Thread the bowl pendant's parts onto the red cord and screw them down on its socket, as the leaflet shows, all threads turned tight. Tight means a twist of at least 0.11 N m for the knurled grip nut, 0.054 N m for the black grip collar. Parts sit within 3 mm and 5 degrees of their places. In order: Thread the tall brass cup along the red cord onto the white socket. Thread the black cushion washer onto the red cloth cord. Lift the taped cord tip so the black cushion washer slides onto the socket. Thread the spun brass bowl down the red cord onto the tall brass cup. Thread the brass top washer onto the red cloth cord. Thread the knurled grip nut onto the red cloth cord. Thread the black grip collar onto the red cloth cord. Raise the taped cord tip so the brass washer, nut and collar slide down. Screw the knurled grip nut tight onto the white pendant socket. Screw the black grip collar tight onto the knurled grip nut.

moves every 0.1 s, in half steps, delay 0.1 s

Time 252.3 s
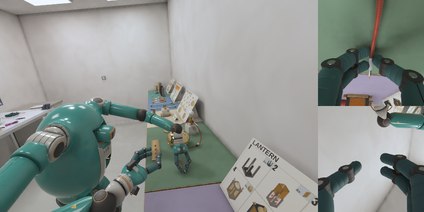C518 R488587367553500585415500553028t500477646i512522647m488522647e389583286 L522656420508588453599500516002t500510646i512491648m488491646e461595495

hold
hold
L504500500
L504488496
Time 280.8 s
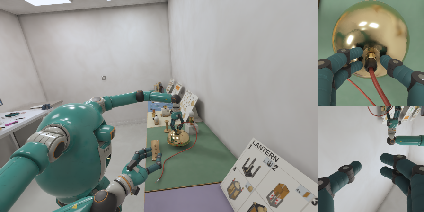C518 R488587367553501585415500553028t500477646i512522647m488522647e389583286 L523628494500600500585500552025t500522646i512480647m488480647e456565526

L500500500500390500500
L500500500500392500500
L500500500500392498500
L500500500498390498500t500496500i500504500m500504500
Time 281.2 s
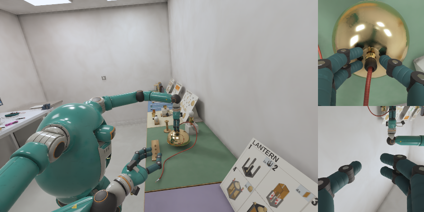C518 R488587367553501585415500553028t500477646i512522647m488522647e389583286 L523628494500600500520500598024t500521646i512480647m488480647e456565526

L500500500498392500500t500495500i500505500m500505500
L500500500498398500500t500495500i500505500m500505500
L500500500500432500500t500495500i500505500m500505500
L500500502500472500500t500495500i500505500m500505500
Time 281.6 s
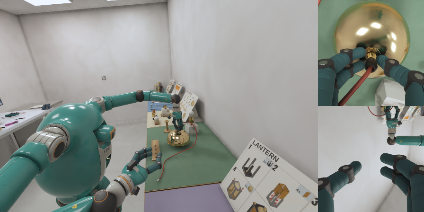C518 R488587367553501585415500553028t500477646i512522647m488522647e389583286 L523628494500600500447501585016t500517646i512484647m488484647e456565526

L500500500500490500500t500500499i500505500m500505500
L500500500500502500500t500501500i500505500m500505500
L500500498500542500500i500506500m500505500
L500500500500586500500i500503500m500506500
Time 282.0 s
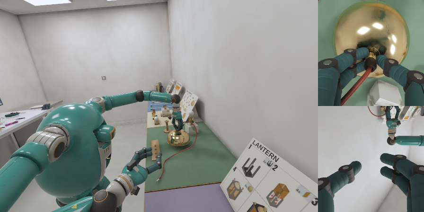C518 R488587367553501585415500553028t500477646i512522647m488522647e389583286 L523628494500600500445500583010t500516646i512489647m488489647e456565526

L500500500500606500500t500497499i500502499m500502499
L500500502502608500500t500493497i500504497m500503498
L498502502502610500500t500490496i500507496m500505497
L498500500502608500500
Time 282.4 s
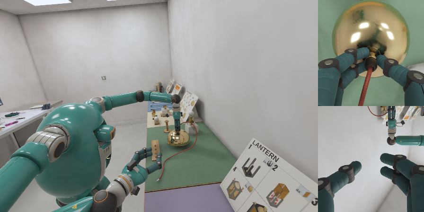C518 R488587367553501585415500553028t500477646i512522647m488522647e389583286 L524628494500600500519500598008t500515645i512490647m488492646e456565526

L498500500500610502500m500506497
L498500500500610502500
L498500500502610500500
L498500500502608500500m500505498
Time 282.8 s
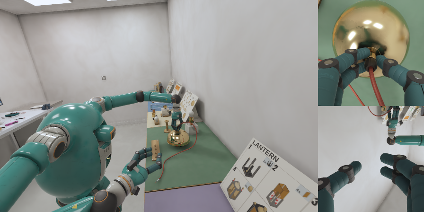C518 R488587367553501585415500553028t500477646i512522647m488522647e389583286 L524628494500600500585501553006t500515645i512491646m488492646e456566526

L498500502500610500500
L500500502500610500500
L500498502500608500500
L500498502502600500500t500492497i500506498
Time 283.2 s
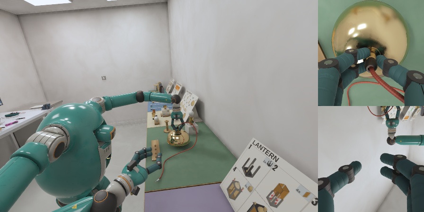C518 R488587367553501585415500553028t500477646i512522647m488522647e389583286 L523628494500600500596500473006t500515645i512491646m488492646e456566526

L500500502502568500500t500495498i500502499m500500499
L500500502500528500500t500501499i500495500m500493500
L500498502500510500500t500506500i500490500m500488500
L500498502500498500500t500506500i500490500m500488501
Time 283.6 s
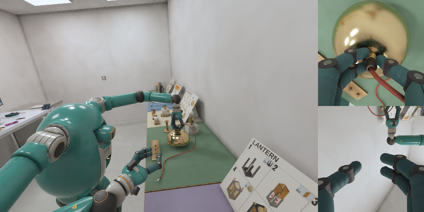C518 R488587367553501585415500553028t500477646i512522647m488522647e389583286 L523629494500600500577500437010t500516645i512489646m488489646e456566526

L500500500500458500500t500505501
L500500498500416498500t500504501m500497501
L500500496500396498500
L500500498500390500500
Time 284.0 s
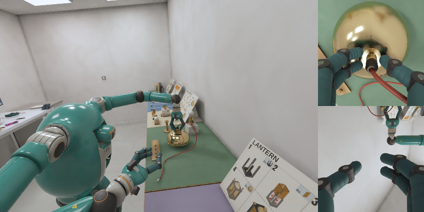C518 R488587367553501585415500553028t500477646i512522647m488522647e389583286 L523628494500600500596500473025t500522646i512480646m488480647e456566526

L500500500498390500500t500500499e500492498
L500500500498392500500t500499500
L500498500500392500500t500498500
L500502500500390500500
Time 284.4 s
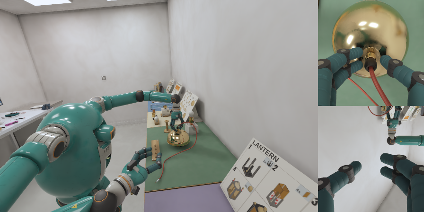C518 R488587367553501585415500553028t500477646i512522647m488522647e389583286 L523628494500600500585500552025t500522645i512480646m488480647e456565526

L500500500500390500500t500499500
L500500500498390500500
L500500500498392500500
L500500500500390500500t500495500i500503501m500505500
